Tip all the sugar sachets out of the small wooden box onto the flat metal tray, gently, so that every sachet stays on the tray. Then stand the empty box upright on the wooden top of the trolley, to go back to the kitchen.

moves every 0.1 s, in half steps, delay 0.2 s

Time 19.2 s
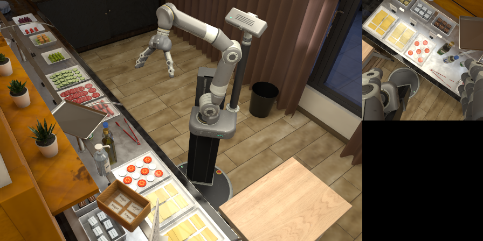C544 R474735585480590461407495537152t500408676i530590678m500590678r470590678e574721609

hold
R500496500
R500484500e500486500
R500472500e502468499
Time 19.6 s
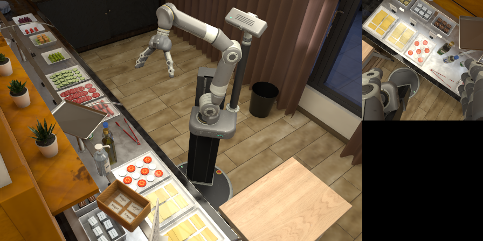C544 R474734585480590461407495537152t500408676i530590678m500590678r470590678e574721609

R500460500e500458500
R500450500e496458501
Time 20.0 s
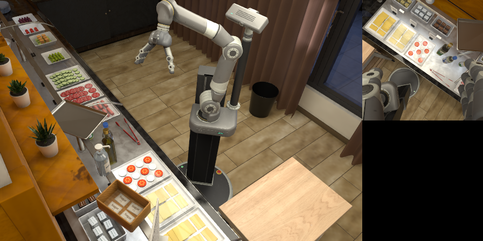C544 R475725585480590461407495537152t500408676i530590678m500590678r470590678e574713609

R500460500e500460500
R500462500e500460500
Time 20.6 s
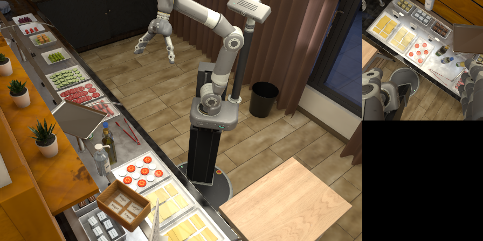C544 R475711585480590461407495537152t500408676i530590678m500590678r470590678e573699609

R500464500e502460499
R498474501e506462498
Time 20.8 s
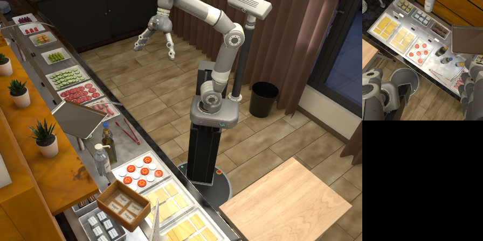C544 R475707585480590461407495537152t500408676i530590678m500590678r470590678e573695609

R500486500e506476498
hold
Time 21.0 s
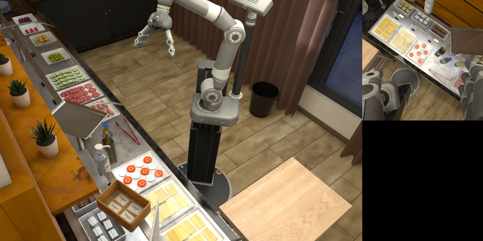C544 R474704585480590461407495537152t500408676i530590678m500590678r470590678e574691609

hold
hold
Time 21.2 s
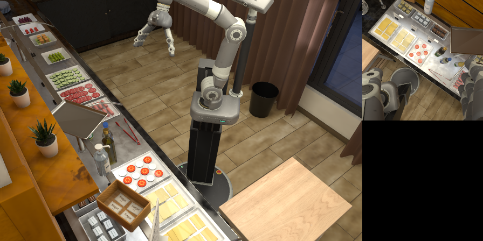C544 R474703585480590461407495537152t500408676i530590678m500590678r470590678e574690609

hold
R491504475502502499500
R483508446504504499500
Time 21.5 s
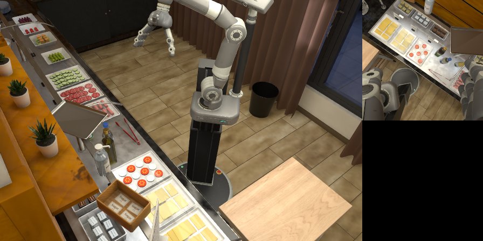C544 R475703585480590461407495537152t500408676i530590678m500590678r470590678e574690609

R476512426504504499500
R474516414504506499500
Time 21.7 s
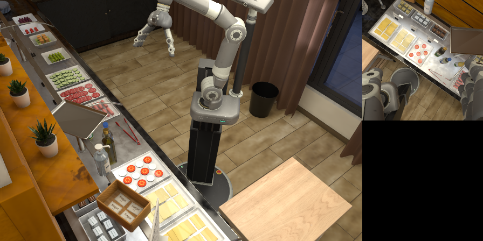C544 R473704581480590462408495538152t500408676i530590678m500590678r470590678e573689608

R475518409504508501500
R473520405504508501500
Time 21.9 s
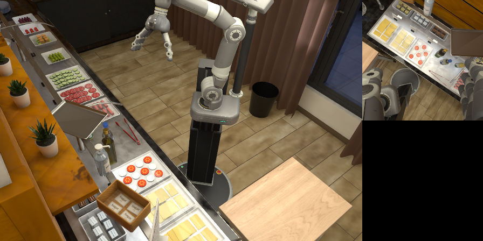C544 R471706572480591464408496540152t500408676i530590678m500590678r470590678e570689607

R475520403503506501500
R475522403503506501500
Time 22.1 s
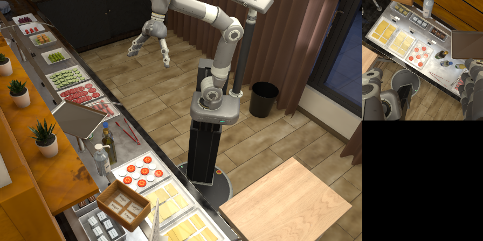C544 R468708562479592467410495543152t500408676i530590678m500590678r470590678e566688607

R475524405501508502500
R477524404501508504500
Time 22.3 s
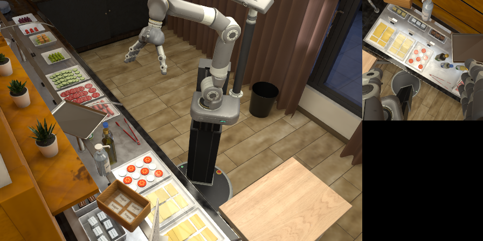C544 R465710551479593469411494544152t500408676i530590678m500590678r470590678e561688606

R479526404501508504500
R479528404499508504500
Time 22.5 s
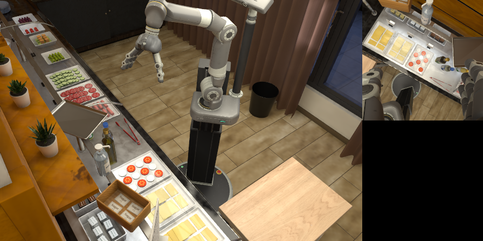C544 R462713541478593471412494547152t500408676i530590678m500590678r470590678e555688605

R480532405499508504500
R482532407499508504500
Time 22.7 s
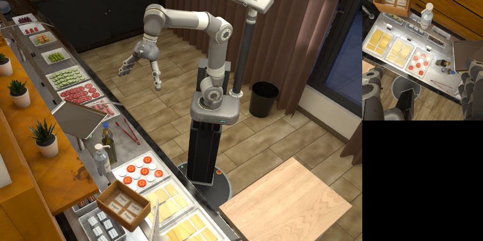C544 R460716530476593473414492550152t500408676i530590678m500590678r470590678e549688603

R484532406500508506500
R484534406498508507500
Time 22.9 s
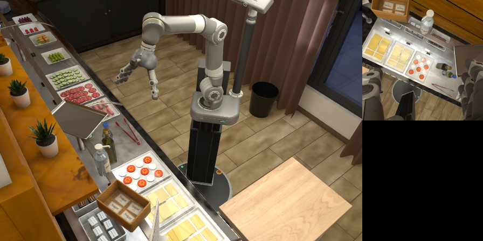C544 R458720520474593474415491552152t500408676i530590678m500590678r470590678e542689600

R484536406498510507500e439516466
R486538405498510507500
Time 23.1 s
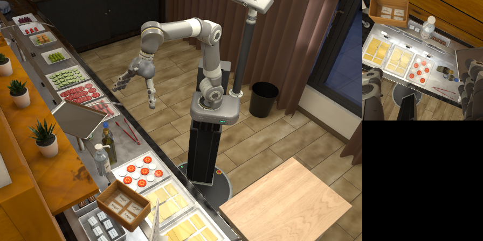C544 R456723509471592475417489555152t500408676i530590678m500590678r470590678e536690596

R485540408498510507500
R489542407499508509500
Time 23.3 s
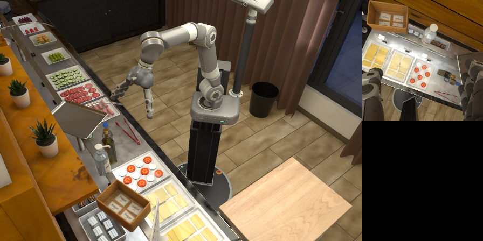C544 R454727499468592476420487558152t500408676i530590678m500590678r470590678e528693592

R491542406497508510500
R491544408497510510500
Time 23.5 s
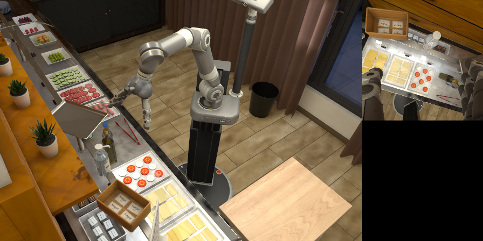C544 R452732489465591477422486561152t500408676i530590678m500590678r470590678e523696585

R490546410498510511500
R491550412498510511500
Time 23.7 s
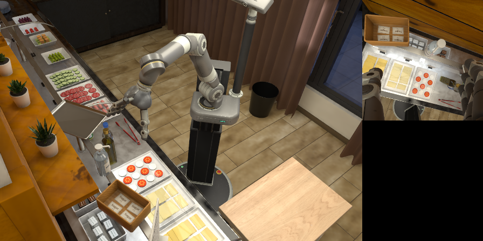C544 R452737478462590478425484564152t500408676i530590678m500590678r470590678e520699577

R495552413498510511500
R496554415500512511500e486552422
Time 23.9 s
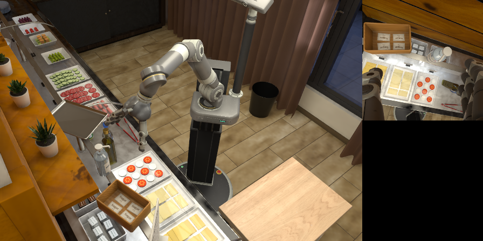C544 R450742468458588479428481567152t500408676i530590678m500590678r470590678e518704569

R496558417500512513500e491556420
R496566421498512513500e501558423
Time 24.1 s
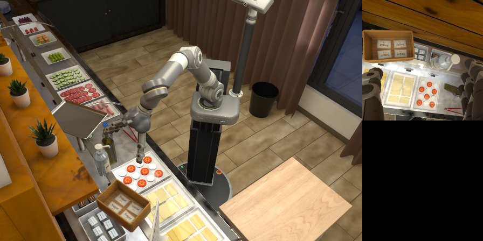C544 R450748459454586481432479570152t500408676i530590678m500590678r470590678e516710560

R499568430498512513500e507556430
R503566442501510515500
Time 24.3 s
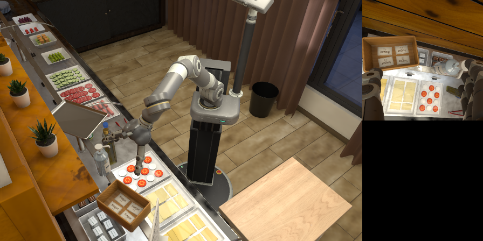C544 R449755450449585484436476573152t500408676i530590678m500590678r470590678e516717551

R502560457502508512500
R503552471503508509500
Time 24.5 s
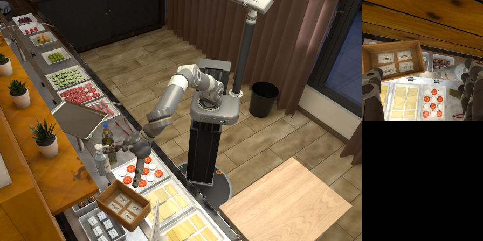C544 R449762442445582486441473576152t500408676i530590678m500590678r470590678e517723544

R500528487
R501508497
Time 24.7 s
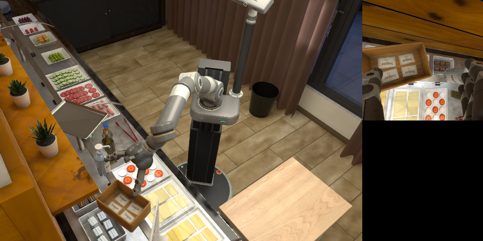C544 R450767439442580488444471577152t500408676i530590678m500590678r470590678e518725541

hold
hold
